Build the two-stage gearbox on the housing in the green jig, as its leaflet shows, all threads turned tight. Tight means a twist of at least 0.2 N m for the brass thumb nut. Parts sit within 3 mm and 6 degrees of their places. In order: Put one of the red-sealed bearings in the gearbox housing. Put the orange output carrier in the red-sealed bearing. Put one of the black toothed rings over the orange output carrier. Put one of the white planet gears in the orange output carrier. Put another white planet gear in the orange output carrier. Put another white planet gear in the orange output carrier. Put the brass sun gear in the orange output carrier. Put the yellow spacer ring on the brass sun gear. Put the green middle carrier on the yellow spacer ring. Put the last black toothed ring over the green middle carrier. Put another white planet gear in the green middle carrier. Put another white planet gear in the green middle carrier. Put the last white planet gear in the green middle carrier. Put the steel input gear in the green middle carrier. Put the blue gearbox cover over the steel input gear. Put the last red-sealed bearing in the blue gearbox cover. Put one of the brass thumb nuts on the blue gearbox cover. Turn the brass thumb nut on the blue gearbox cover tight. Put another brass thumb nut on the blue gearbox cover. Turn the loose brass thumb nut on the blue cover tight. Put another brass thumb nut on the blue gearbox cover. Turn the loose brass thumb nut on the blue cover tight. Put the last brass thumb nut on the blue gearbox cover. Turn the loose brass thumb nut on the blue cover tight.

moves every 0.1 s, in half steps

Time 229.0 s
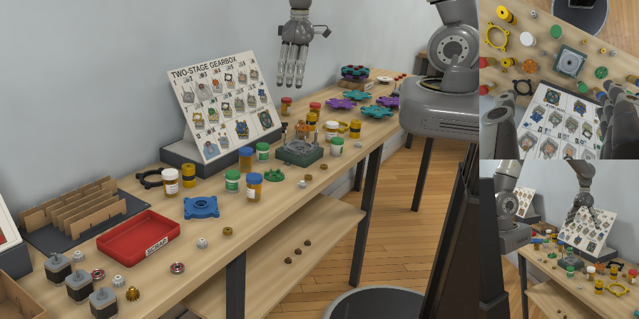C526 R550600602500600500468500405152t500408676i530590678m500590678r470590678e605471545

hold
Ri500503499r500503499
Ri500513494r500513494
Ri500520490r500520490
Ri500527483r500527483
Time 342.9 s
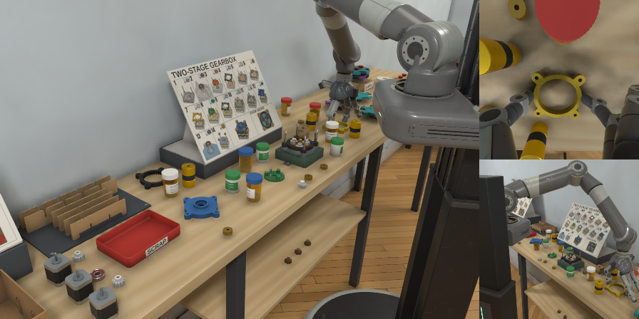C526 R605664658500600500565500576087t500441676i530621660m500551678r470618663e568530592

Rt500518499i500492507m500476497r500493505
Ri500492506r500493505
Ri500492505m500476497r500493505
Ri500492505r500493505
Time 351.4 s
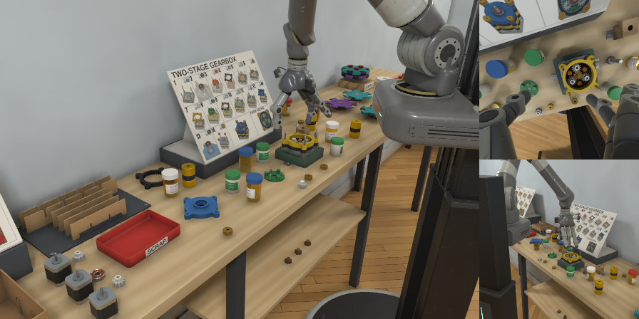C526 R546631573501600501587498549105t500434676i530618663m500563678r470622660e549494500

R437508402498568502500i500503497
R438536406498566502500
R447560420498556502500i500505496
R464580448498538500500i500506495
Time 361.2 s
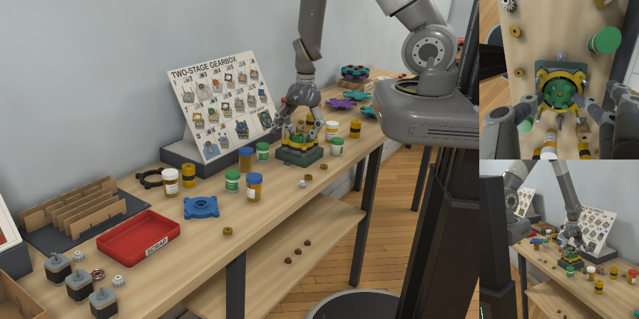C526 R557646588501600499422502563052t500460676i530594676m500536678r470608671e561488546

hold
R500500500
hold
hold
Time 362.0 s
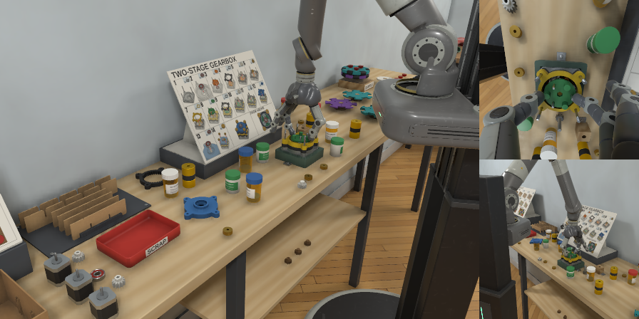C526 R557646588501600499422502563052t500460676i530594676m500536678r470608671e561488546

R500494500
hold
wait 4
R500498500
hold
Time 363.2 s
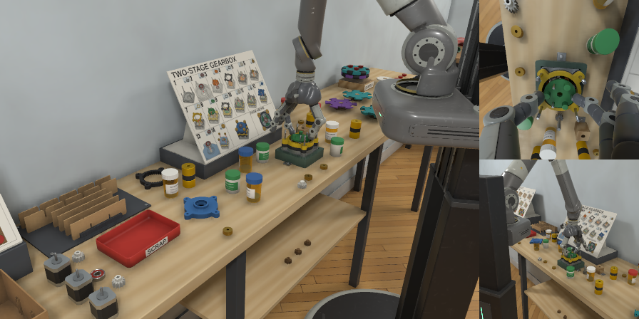C526 R557645588501600499421502561052t500460676i530594676m500536678r470608671e562487545

R500502498503488495500
R498502498502492498500
R500502500500500498500
R500500502500510500500
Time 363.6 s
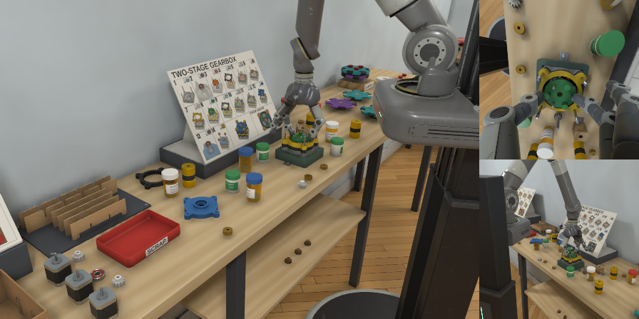C526 R557645588504600500419503558052t500460676i530594676m500536678r470608671e560488544

R500500500500518500500
R500500500500520500500
R500500500500512500500
R500500500500496500500
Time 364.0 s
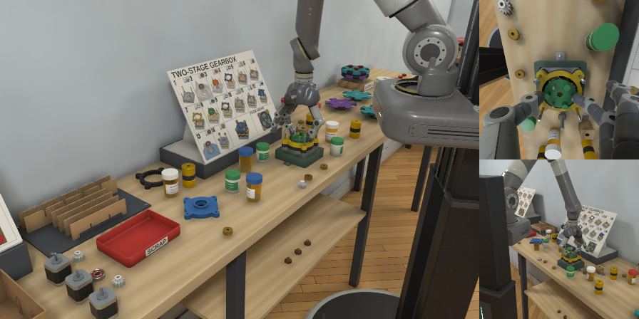C526 R557645588504600499425503567052t500460676i530594676m500536678r470608671e559488543

R500500500500486500500
R500500500500482500500
R500502500500488500500
R500506500500502500500
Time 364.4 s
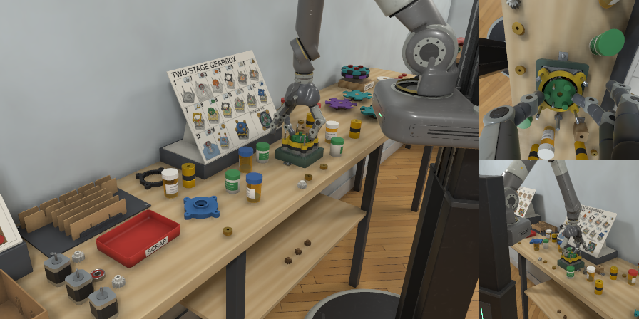C526 R557646588504600500419503559052t500460676i530594676m500536678r470608671e560488544

R500506500500508500500
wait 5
Rt500507499m500491498
Rt500499500m500499500
Rt500498500m500501500
Rt500497500m500502500
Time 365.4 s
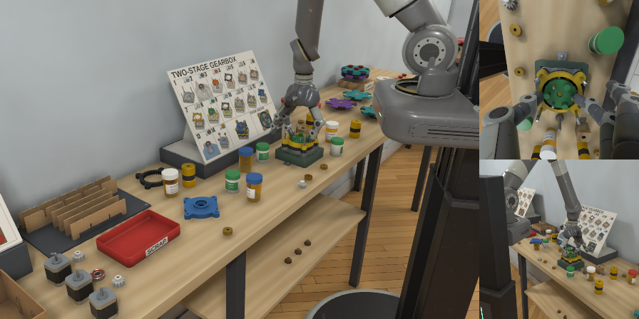C526 R557646588504600500421503562056t500458676i530594676m500538678r470608671e559489544

Rt500497500m500503500
Rt500497500i500502499m500504500r500501499
Ri500504498m500504500r500502499
Rt500499500m500504500
Rm500504500r500503498
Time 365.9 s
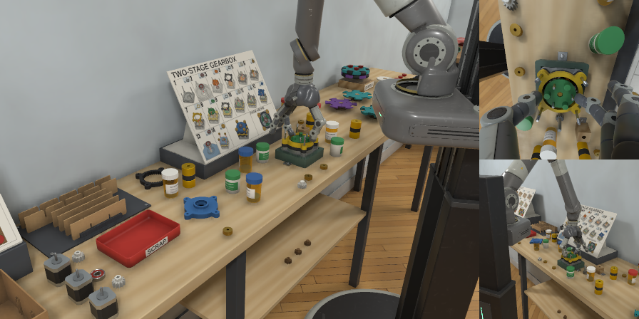C526 R557646587504600500421503562060t500456676i530597675m500540677r470608670e559489544

Ri500501500m500505500
hold
Rm500505501
Rm500505501
hold
Rm500505501
R498494500m500506501
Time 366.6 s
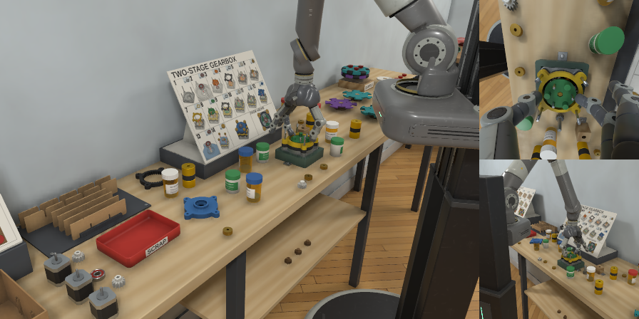C526 R557646587503600500421503562062t500456676i530598674m500541677r470610669e559489544

R498478500
R500464500i500507496m500501500r500504497
R502458498i500515491m500498500r500508494
R502468500i500516490m500497500r500508494
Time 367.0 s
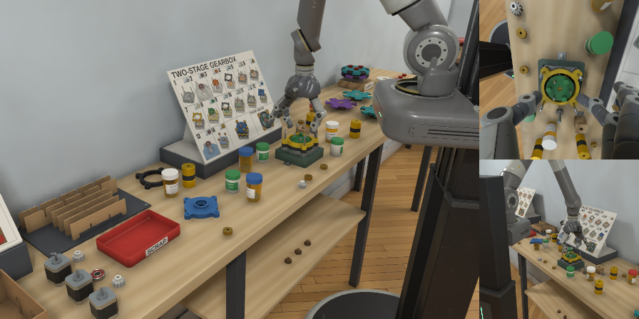C526 R557638587503600500421502561065t500456676i530608669m500544678r470615665e562484539

R502486500i500514491r500508493
Ri500510493r500506494
Ri500508494
Ri500507495r500503497
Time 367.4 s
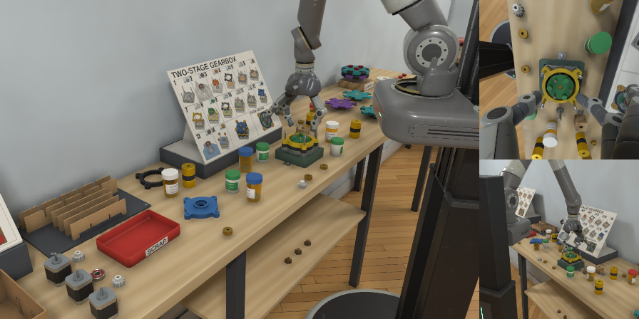C526 R557638587503600500421503562064t500456676i530621660m500543678r470617664e563483538

Rt500497501m500502501
Rt500485504m500513503r500503497
Rt500468504m500530503r500508494
Rt500458500m500540500
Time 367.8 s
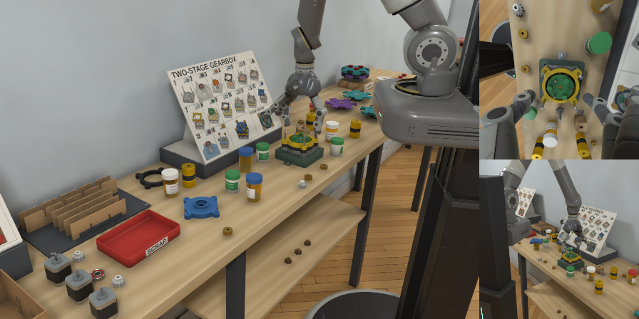C526 R557638587504600500421503562106t500435680i530625657m500565682r470617663e563483538

Rt500469498m500533497
Rr500505496
Rt500489496r500504496
Rt500493498m500502499
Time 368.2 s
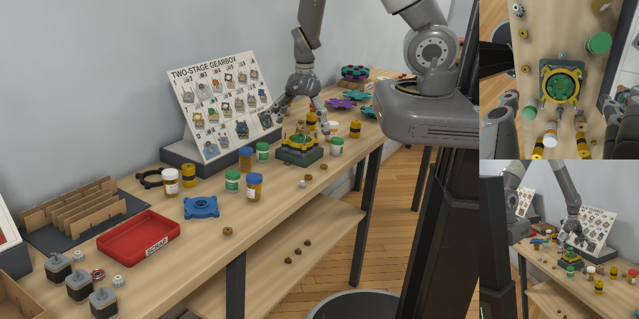C526 R557638587504600500421503562152t500410677i530625657m500590679r470623658e563483538

Rt500496498
R490496492500496500500t500508499m500492499
R472492479500488500500t500513500m500489500
R450486462500480502500t500510499m500490499
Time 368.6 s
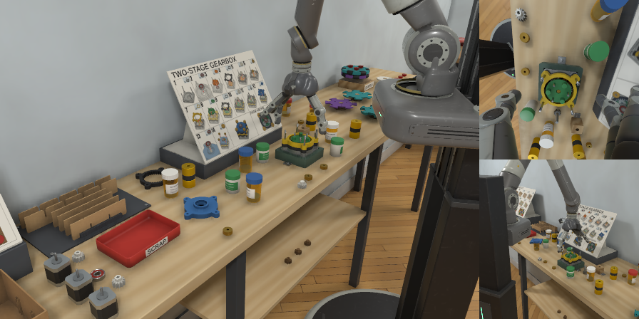C526 R553636584503600500418503556140t500417677i530625657m500580679r470625657e563483536

R431482448498472502500t500509499m500489499
R417478438498464502500t500508499m500489499
R410476431498460502500t500507500m500488500e495492442
R405474428498460502500t500506500m500494500e496496444
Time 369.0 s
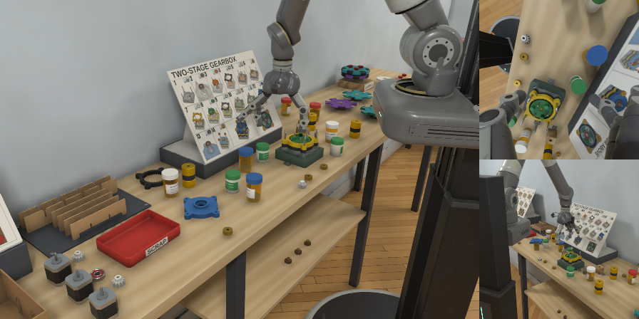C526 R534631570502600500405502531117t500426676i530625657m500567678r470625657e563481525

R405474428498460502500t500507500m500494501
R406474430498460502500t500508499m500497500
R406474430498460502500t500498500m500496500r500500501
R403476428498460502500t500501500i500498502m500490500r500496504
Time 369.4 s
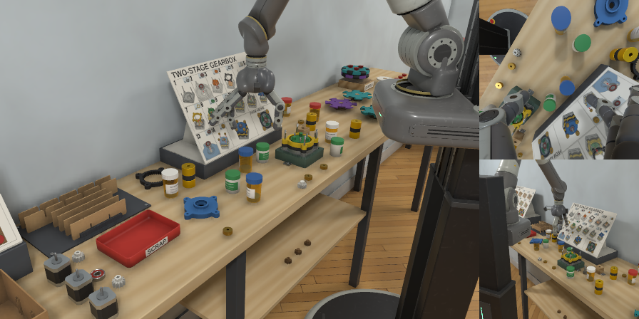C526 R513626554501600499400501501108t500431676i530625657m500562678r470625656e562480515

R402478431498464502500t500503500i500500499m500499500r500499501
R399480437498468502500t500502500m500501500
R396484442499472504500t500504500m500505500r500502498
R391490447498474502500i500503497r500503497
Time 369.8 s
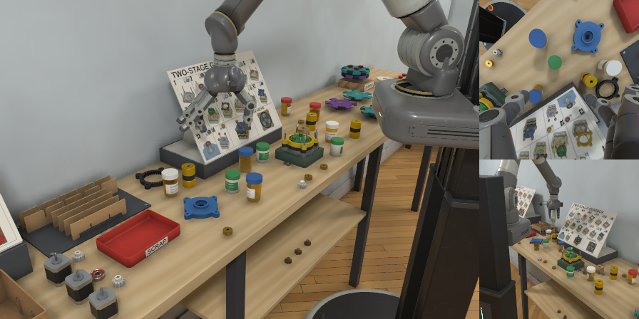C526 R493622541500600499402499479105t500433676i530620661m500561678r470622659e557484510

R390494453498478502500i500503497
R385502462498480500500i500503497e443556488
R383512473497482496500e429576493
R391522482499486494500i500503497
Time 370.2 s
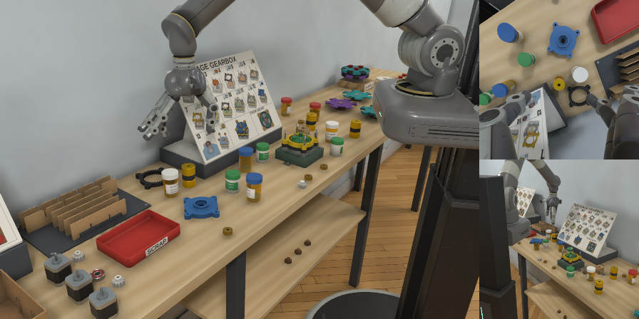C526 R465623532503600498407502462104t500435676i530618663m500562678r470622659e544498507

R406526495499488494500i500503497
R417526503499490494500i500503497
R423538512499490496500i500504497
R425560522500486500500
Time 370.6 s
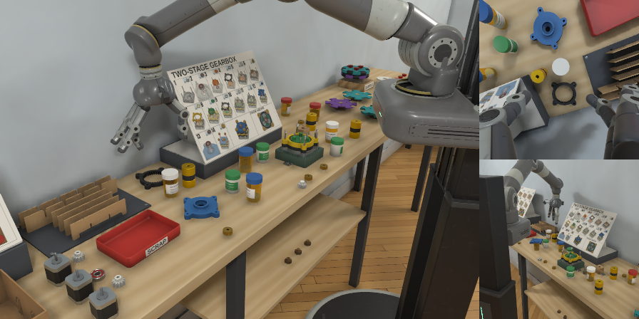C526 R447630533509600498412507454104t500435676i530617663m500563678r470622659e530519511

R437574534501482504500
R464580545502482510500i500505496
R486572545501484514500i500505496
R497554537501488514500
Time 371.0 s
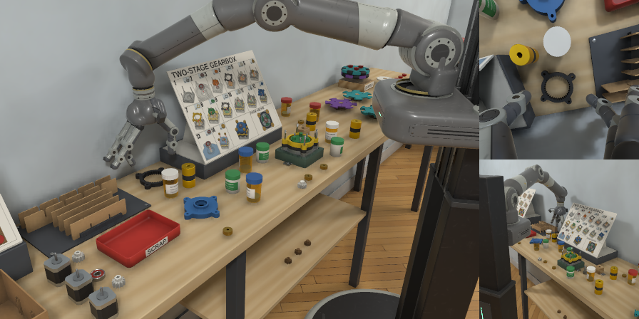C526 R439647541503600499418502443104t500435676i530623658m500563678r470622659e524536518

R498534525502494510500
R500516510501498506500i500502498
hold
R500498502
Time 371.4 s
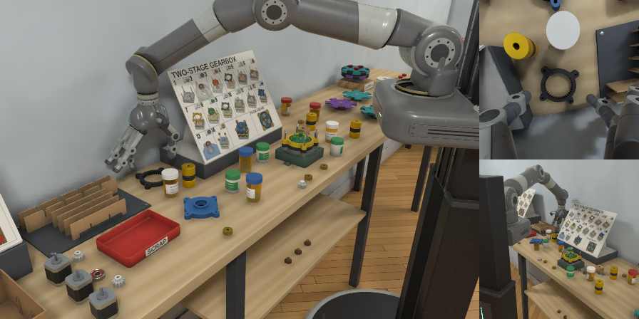C526 R439650543500600500419500441104t500435676i530623659m500563678r470622659e524536520

hold
hold
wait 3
R500502500
R500508500
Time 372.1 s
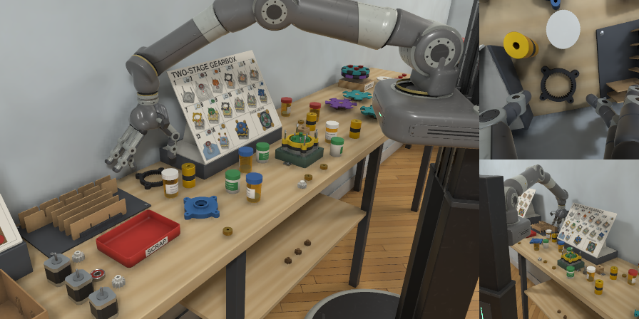C526 R439650544500600500419500441104t500435676i530623659m500563678r470622659e524536520

R500512500
R500512500
R500510500
R500510500
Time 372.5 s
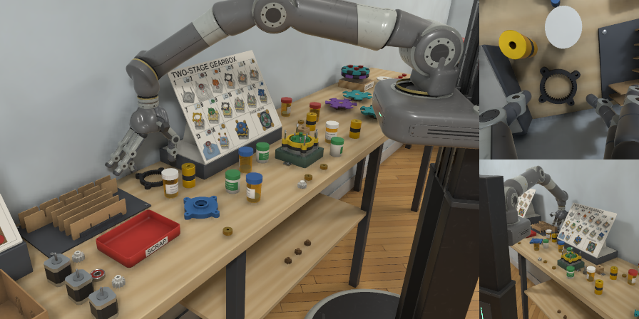C526 R439653544500600500419500441104t500435676i530623659m500563678r470622659e524538520

R500512500
R500512502
R502510502
R502510500
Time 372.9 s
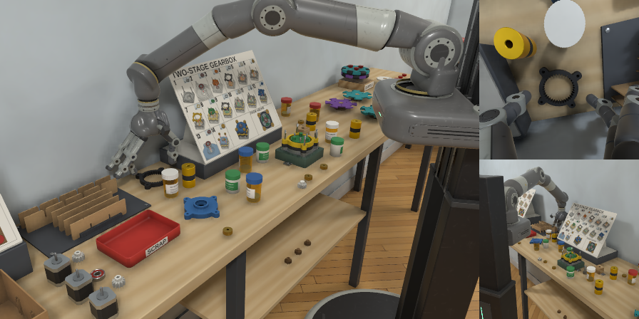C526 R439655544500600500419500441104t500435676i530623659m500563678r470622659e524540521

R500512500
R500512500
R502510500
R500510500
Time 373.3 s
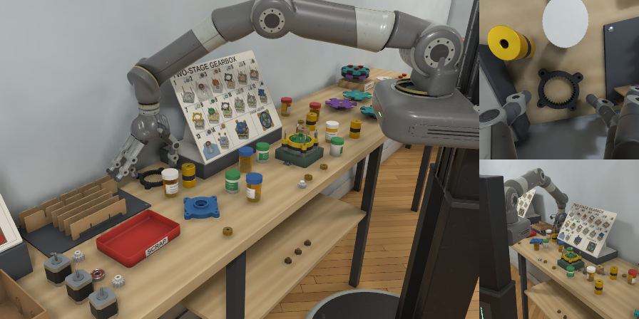C526 R439658544500600500419500441104t500435676i530623659m500563678r470622659e523541521

R500510500
R500512500
R500510500
R500510500
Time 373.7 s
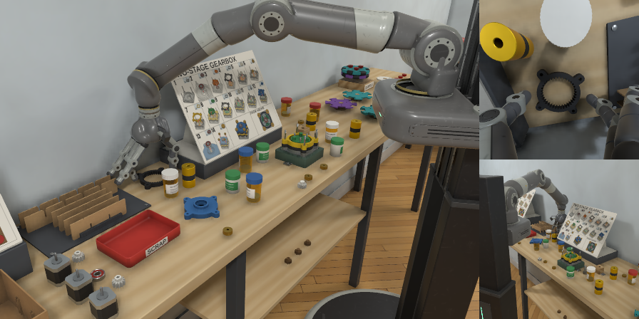C526 R439660544500600500419500441104t500435676i530623659m500563678r470622659e523543521

R500512500
R500512500
R500510500
R500510500
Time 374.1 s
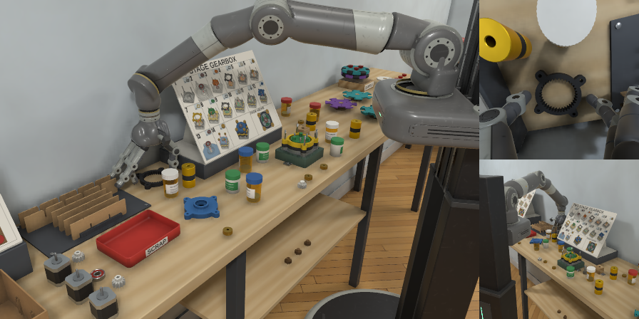C526 R439663544500600500419500441104t500435676i530623659m500563678r470622659e523545521

R500508502
R500504502
hold
hold
Rt500505500i500502498m500495500r500503498
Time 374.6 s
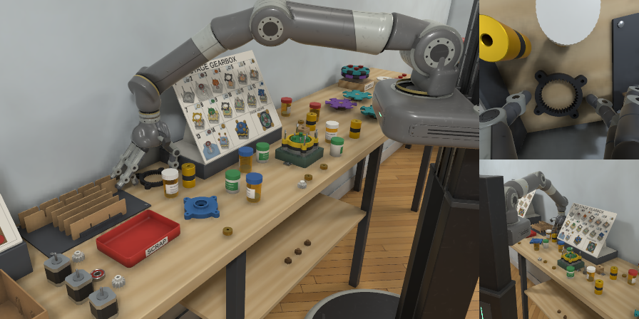C526 R439664544500600500419500441104t500435676i530623659m500562678r470622659e523546521

hold
Rm500495500
Rm500495500
Rt500502500m500495500
